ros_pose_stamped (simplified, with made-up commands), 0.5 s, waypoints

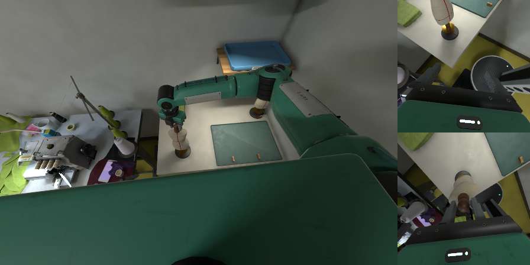R 497 53 330, 0 -1 -100, -44 -90 1, 38. L 248 254 207, 39 -54 -74, -89 -42 -16, 110. Base. Camera 119 -23 915, 49 -5 -87, -12 -99 -1
right_pose: {position: {x: 0.4974, y: 0.0527, z: 0.3303}, orientation: {x: 0.974, y: -0.228, z: 0.001, w: 0.003}}
right_gripper: {position: 0.0376}
left_pose: {position: {x: 0.2478, y: 0.2543, z: 0.2065}, orientation: {x: 0.773, y: -0.522, z: 0.338, w: 0.123}}
left_gripper: {position: 0.1100}
base: {forward: 0.0000, left: 0.0000, turn_left: 0.000}

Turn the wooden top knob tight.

right_pose: {position: {x: 0.4967, y: 0.0529, z: 0.3305}, orientation: {x: 0.940, y: 0.340, z: -0.001, w: 0.003}}
left_pose: {position: {x: 0.2477, y: 0.2540, z: 0.2064}, orientation: {x: 0.773, y: -0.522, z: 0.338, w: 0.123}}
base: {forward: -0.0001, left: -0.0005, turn_left: 0.000}
